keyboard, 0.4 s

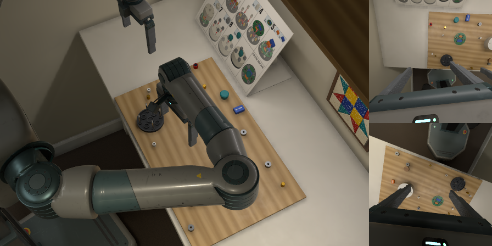R -51 1307 777, 0 100 0, -61 0 80, 128. L -174 1230 1063, 0 100 0, 61 0 -79, 128. Base. Camera 1534, -2 86 52, 100 2 0

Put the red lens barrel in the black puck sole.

L> a3 s19 B 15 14 0.0
